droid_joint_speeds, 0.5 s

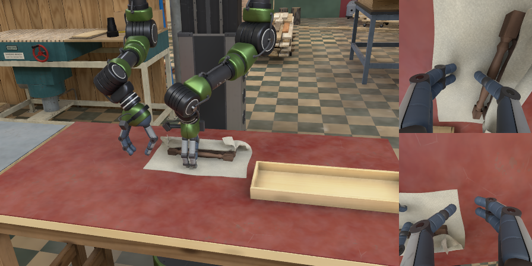R joints -7 -13 97 38 -81 91, 364 -121 53, 0 -3 -100, 2 -100 3, 34, tips 0 -26 146, 12 25 146, -12 25 146. L joints -29 0 77 22 -112 34, 328 40 17, -2 0 -100, -100 -7 2, 33, tips 0 25 146, 12 -25 146, -12 -25 146. Torso joints 804. Base. Camera 1288 367 559, -87 -27 -41, -28 96 -5

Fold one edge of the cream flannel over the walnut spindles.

[0.00, 0.00, 0.00, 0.00, 0.00, 0.00, 0.73, 0.000, 0.000, 0.000, 0.000, 0.000, 0.000, 0.000, 0.000, 0.000, -0.01, -0.03, 0.04, 0.01, -0.01, 0.02, 0.57, 0.000, 0.013, 0.000, 0.000, -0.017, -0.001, 0.000, -0.017, -0.001, 0.000, 0.000, 0.000, 0.000]
